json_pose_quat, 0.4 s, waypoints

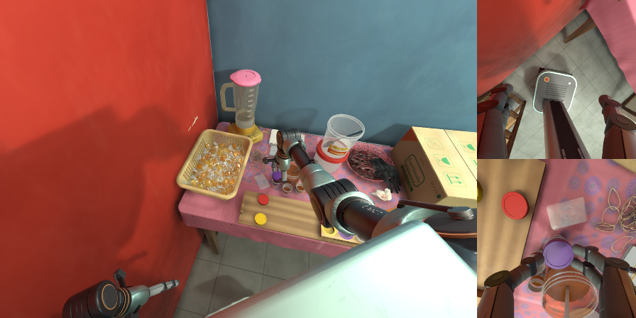R 547 -389 75, 0 0 -100, 98 -20 0, 39, tips 0 -27 144, 12 31 146, -12 29 146. L 272 179 130, 6 -19 -98, 17 -97 19, 126, tips 0 75 145, 12 -74 147, -12 -74 147. Base. Camera 122 -29 863, 57 -23 -79, -37 -93 0
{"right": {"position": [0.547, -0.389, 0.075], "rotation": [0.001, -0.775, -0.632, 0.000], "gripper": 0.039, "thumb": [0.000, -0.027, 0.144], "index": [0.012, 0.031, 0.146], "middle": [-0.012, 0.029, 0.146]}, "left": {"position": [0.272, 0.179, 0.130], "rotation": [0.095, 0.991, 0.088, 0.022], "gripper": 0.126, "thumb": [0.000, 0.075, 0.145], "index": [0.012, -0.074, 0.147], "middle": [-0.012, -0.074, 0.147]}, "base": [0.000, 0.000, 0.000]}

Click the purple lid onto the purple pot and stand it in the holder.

{"right": {"position": [0.547, -0.390, 0.059], "gripper": 0.025, "thumb": [0.000, 0.000, 0.134], "index": [0.012, 0.008, 0.140], "middle": [-0.012, 0.005, 0.138]}}
